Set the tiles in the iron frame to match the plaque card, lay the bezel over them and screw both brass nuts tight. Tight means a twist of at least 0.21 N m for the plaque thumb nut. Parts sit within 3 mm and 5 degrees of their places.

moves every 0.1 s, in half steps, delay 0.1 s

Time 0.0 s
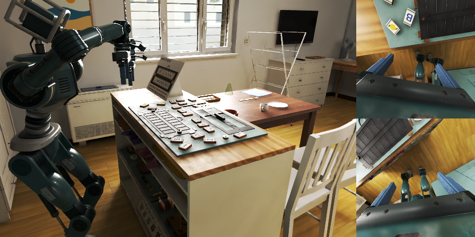C521 R442561522499600500507500400110e416518453 L433583611501600501507501400110e373517657

hold
R496500487
R489500465
R480500438
R472500413
R466500396e445522413
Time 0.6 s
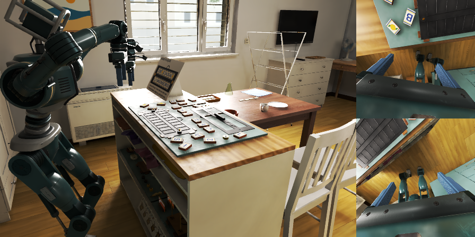C521 R439561513500600500507500400110e414519446 L433583611501600501507501400110e373517657

R463498386e435528410
R461500383e429538412
R461500383e427544420
R461500381e423550427
R461500383e421554437
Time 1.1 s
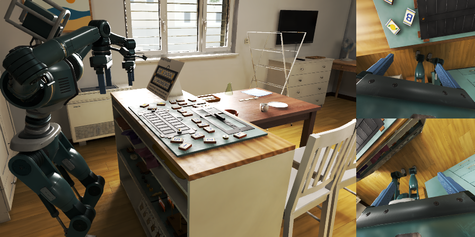C521 R429561479500600501507501400110e393531418 L433583611501600501507501400110e373517657

R465500394
R473500415
R478500430e445522476
R483500444e446506482
R484498454e454498489
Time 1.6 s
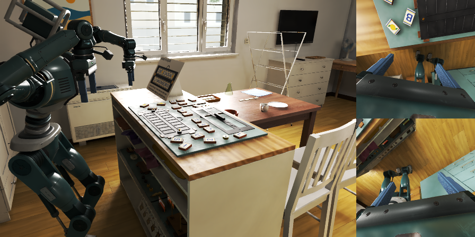C521 R422561459500600501507501400110e379540409 L433583611501600501507501400110e373517657

R490500471e472500494
Re490498498
R502500499
hold
hold
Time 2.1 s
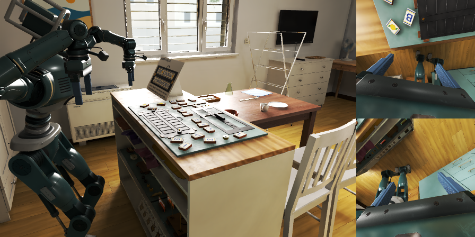C521 R421561454499600500507501400110e372540408 L433583611501600501507501400110e373517657

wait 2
L500498504500498500500
L502498513499494498500
L502496521501490497500
L503492532501484497500e479500508
L503490541500480496500e471500510
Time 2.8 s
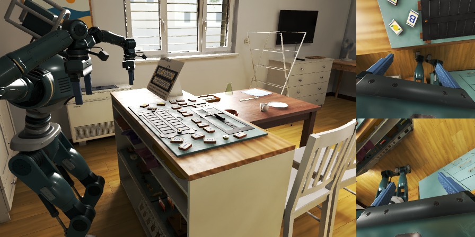C521 R421561454500600500507500400110e372540408 L433582615502600501513501401110e372518659

L502490548499476494500e467506514
L500492558499472494500e463510516
L498492564499468494500e460514518
L496492567497464495500e456518520
L491496572496462496500e454522521
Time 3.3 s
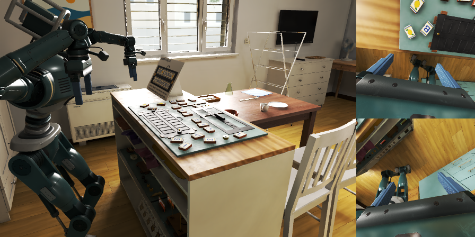C521 R421561454500600500507500400110e372540408 L433579632508600501541497409110e360521664

L488502573493460495500e453528521
L485508572491458496500e454536523
L485514568489458496500e457542521
L485522564487458497500e461548520
L485530555486460498500e467556519
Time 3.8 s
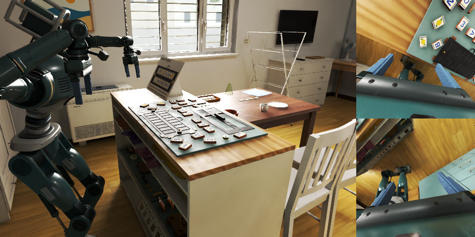C521 R421561454499600500507501400110e372540408 L428582651513599495572487432110e348531669

L487540545483460502500
L491546536484462504500
R500500500 L497552521482466504500e493566513
L504554509482470504500e505572511
L511556495481474507500e516572510
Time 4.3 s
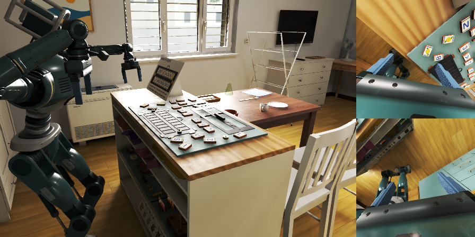C521 R421561454500600500507501400110e372540408 L426593659514598484589480460110e343545673

L519554484484478508500e526568503
L526552471487482509500e537564502
L530548462487486511500e546554497
L538540454492490511500e555544493
L540534451496492511500e560534490
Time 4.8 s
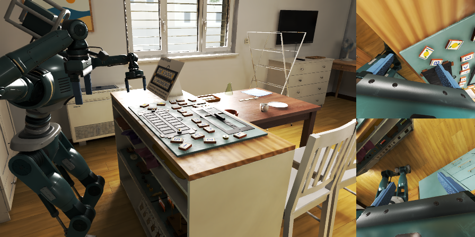C521 R421561454500600500507500400110e372540408 L432607653510596473597484480110e351562673

L541526448498494510500e563526487
L543520447502496508500e562518485
L542514450506498508500e567506482
L541506453508500507500e566500480
L540498455512500505500e559494479
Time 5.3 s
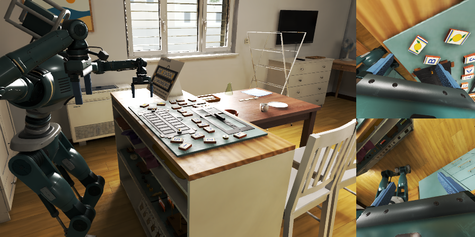C521 R421561454500600500507500400110e372540408 L444613640503597474598493484110e368569670

L537496462513498504500e555488479
L535492467515498504500e550482479
L531488473516500501500e546478479
L529486477516500501500e541476479
L524486481515498499500e536474482
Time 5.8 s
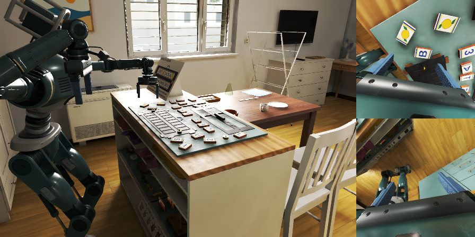C521 R421561454500600500507500400110e372540408 L454611630499599488599499484110e385564663

L522486487515498499500e529474486
L518486491513498498500e526480485
L514486493511498499500e517480489
L511490495508498498500
L507494496506500499500
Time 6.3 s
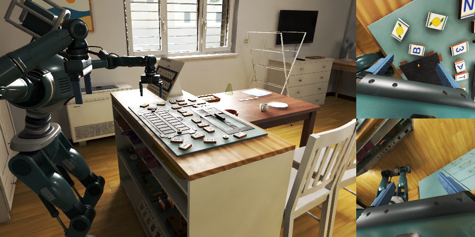C521 R421561454500600500507500400110e373540408 L458608627500600498599500486110e391559660

L505496497
hold
hold
L499502503500498500460
L499512507500494500460
L498526510500490500462
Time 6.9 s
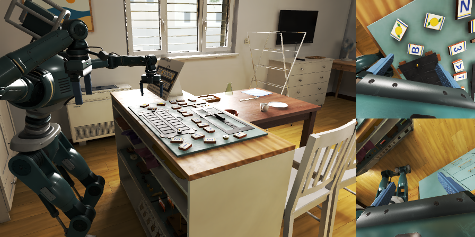C521 R421561454500600500507500400110e372540408 L459607627500600500599500487101e392558659

L498546510500490500500
L498560505
L499556503500498500500
L500538500
L500520500
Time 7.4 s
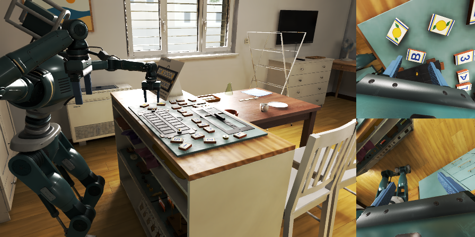C521 R421561454500600500507500400110e372540408 L459620629500600500600500493068e391563660

hold
L500500500
hold
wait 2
L500510500
L500522500
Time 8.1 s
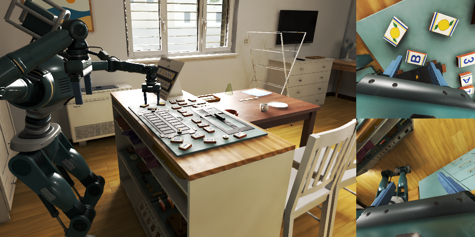C521 R421561454500600500507500400110e372540408 L459621629500600500600500492068e391563660

L501528502
L503526501
L500520500
L499512498500500500482
L500506500
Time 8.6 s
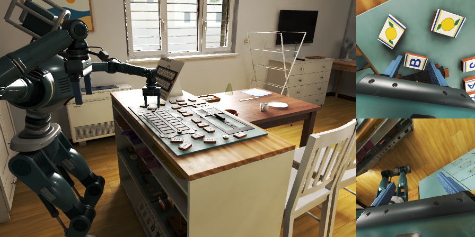C521 R421561454500600500507500400110e372540408 L459627629500600500600500492068e391566659

hold
hold
L500498500
L500476500500498500493
L501454497500492500504
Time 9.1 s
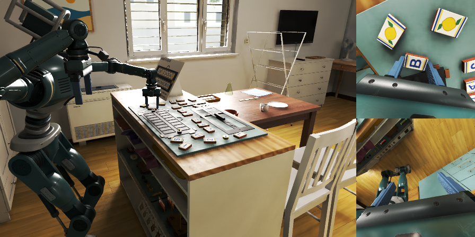C521 R421561454500600500507500400110e372540408 L459627629500600500600500493055e391566659

L505448493500468500500
L513458485500440500500e515482490
L516476479500422500500e521488485
L517492476500412500500e520494486
L517500476500408500500
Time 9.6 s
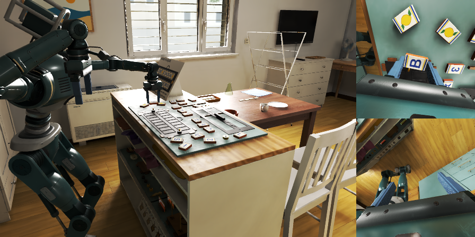C521 R421561454499600500507500400110e372540408 L462617626500600500592500538055e394562658

L520498477500408500500
L519498475499408498500
L517500476502408499500
L517500476500408500500
L519500475500408500500
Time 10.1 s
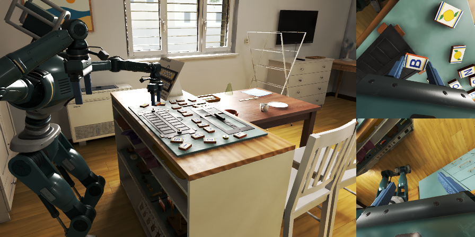C521 R421561454500600500507500400110e373540408 L467617619500600500532500595055e400562653

L520500477500406500500
L519500475500408500500
L517500476499408498500
L517500476502408499500
L519500475500406500500
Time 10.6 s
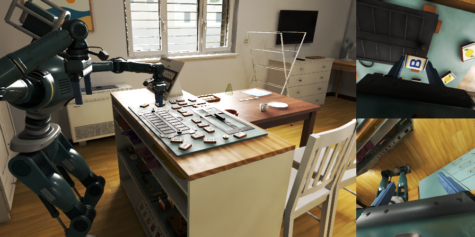C521 R421561454500600500507500400110e373541408 L472617612500600500443500582055e406563647

L519500475500406500500
L518500478500408500500
L517498476500408500500
L517498476500408500500
L517498476500410500500
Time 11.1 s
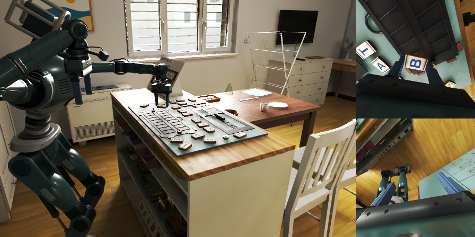C521 R421561454500600500507500400110e373541408 L477617606500600500401500511055e411564640

L518500478500414500500
L517502480499422498500
L511514486499446498500
L505524493500472500500
L501520497
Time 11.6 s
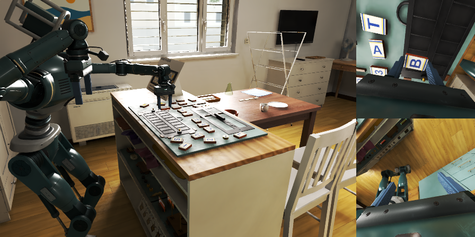C521 R421561454500600500507500400110e373541408 L480620602500600500411500455055e414566635

L500508500500498500500
hold
hold
L497510499
L496520497500498500500
L496524497
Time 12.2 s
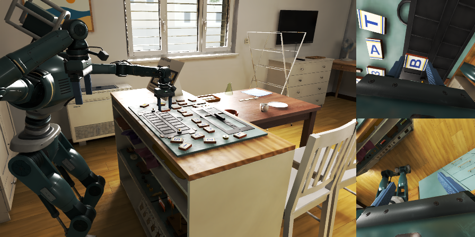C521 R421561454500600500507500400110e373541408 L480623602500600500411500454055e414567635

L497520499
L499518498
L500514500
hold
hold
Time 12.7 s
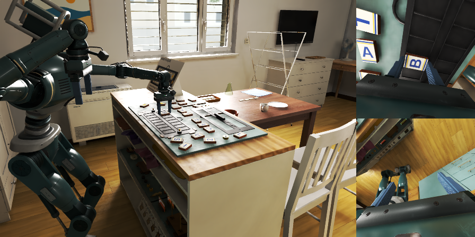C521 R421561454500600500507500400110e373541408 L480627601500600500412500453055e414569635

hold
L500504500500500500515
L500504500500500500511
hold
hold
L500486500500502500500
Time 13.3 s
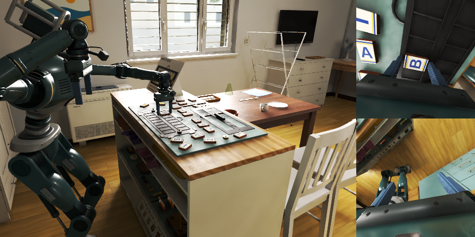C521 R421561454499600500507500400110e373541408 L480628601500600500412500453066e414569635

L499464503
L493452513500518500500
L478456527500544500505
L467472541500566500500
L462488548501580502500
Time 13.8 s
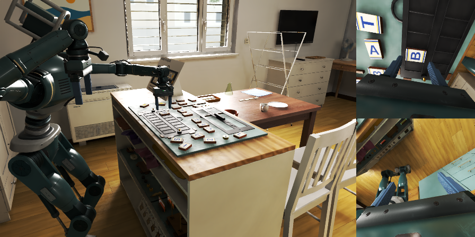C521 R421561454500600500507500400110e373541408 L477618605500600500404500473071e410565641

L459498552501588502497
L459500552500590500500
L457502553500588500500
L456502551500588500500
L458502550501588502500
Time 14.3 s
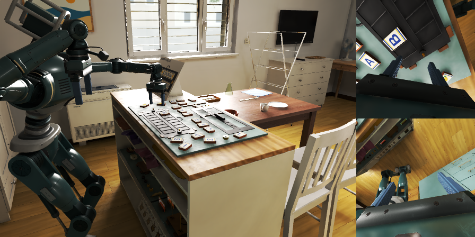C521 R421561454500600500507500400110e373541408 L467618617501600500410500544068e401565652

L459500552501588502500
L459500552500590500500
L459500552498590501500
L459500552500588500500
L459500552500588500500
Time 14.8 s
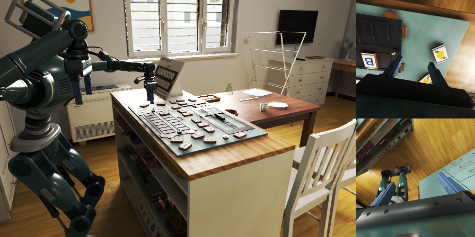C521 R421561454500600500507500400110e373541408 L455618631500600500471500596068e387564662

L460502549500586500500
L462502546501580502500
L471508537501560502500e463492516
L484520521500536500500e478496509
L493522508500518500500e493498504
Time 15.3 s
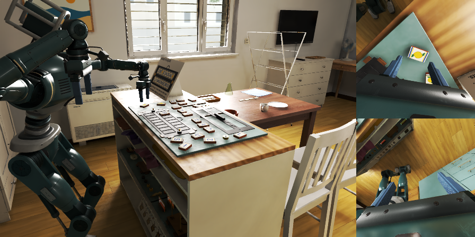C521 R421561454500600500507500400110e373540408 L445618643500600500541500591068e375563668

Re496496502 L498514501e498502501
L501502502
hold
hold
L500512500
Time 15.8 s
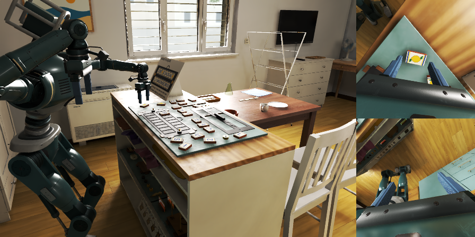C521 R421561454500600500507500400110e372540408 L444621644500600500548500588068e374563669

L501524502
L499528503498500501500
L501526502
L500518500
L500512500500500500482
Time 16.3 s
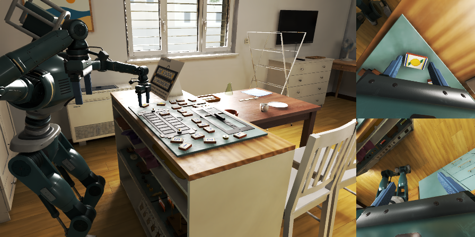C521 R421561454500600500507500400110e372540408 L444627645500600499548501588068e374564669

hold
hold
hold
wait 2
L502496499500500500493
L502476499500500500504
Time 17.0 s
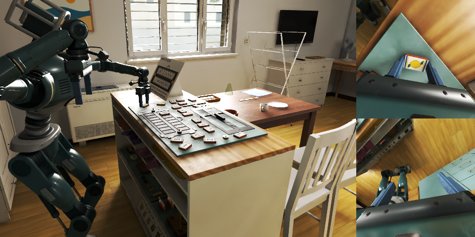C521 R421561454500600500507500400110e372540408 L444628645500600499548501588055e374565669

L507454492500502500500
L525450465502512499500
L549458433502522499500
L567476411501528502500
L575490400500532500500
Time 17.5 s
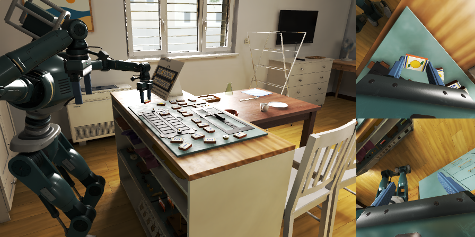C521 R421561454500600500507500400110e372540408 L450619637500600500555500583055e381563666

L578498396500534500500
L577498394499534498500
L576500397501532497500e586496412
L577500399501532497500e578494405
L572502403501530497500e571496400
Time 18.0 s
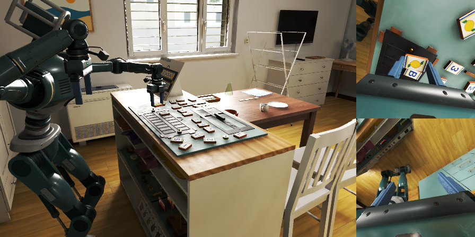C521 R421561454500600500507500400110e372540408 L470618610499600500577501563055e406564647

L563508415499526498500e553500409
L540520446499518498500
L520530477
L507524496
L503510501500500500500
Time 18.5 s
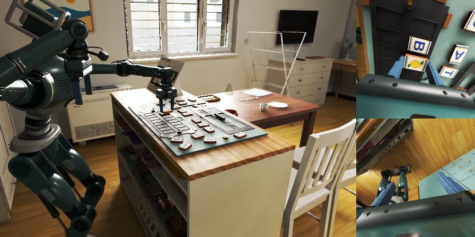C521 R421561454499600500507500400110e372540408 L484621593500600500588500547055e418565627

hold
hold
L497506499498502501500e498496501
L497512499
L498516501
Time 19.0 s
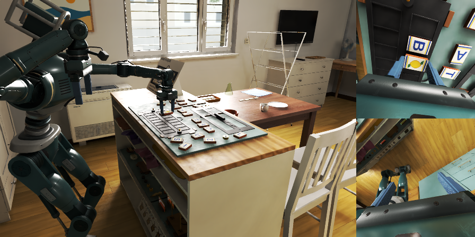C521 R421561454500600500507500400110e372540408 L484623593499600500589501546055e418565627

L498520501
L500516500499500498500
L500514500
hold
hold
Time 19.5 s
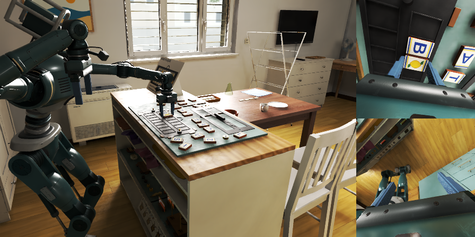C521 R421561454500600500507500400110e372539408 L484627593500600499589500546055e418567627

hold
L500502500499500503514
L500502500498500501511
L500504500500500500500
L501502502
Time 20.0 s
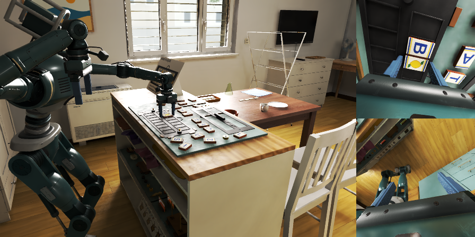C521 R421561454500600500507500400110e372539408 L484628593500600499589501546066e418567627

L500488500
L500468500
L494444510500506500496
L479426526500514500500
L461432547500524500500
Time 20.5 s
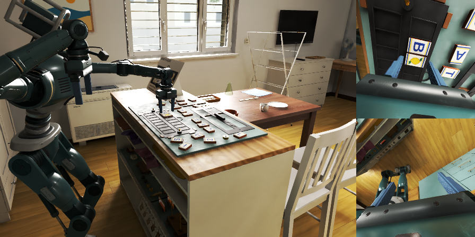C521 R421561454499600500507500400110e372539408 L482617595500600499591501542062e417562631

L444452571500536500500
L432474588501544502500
L428490592501548502500
L426500593501550502500
L424504594501550502500
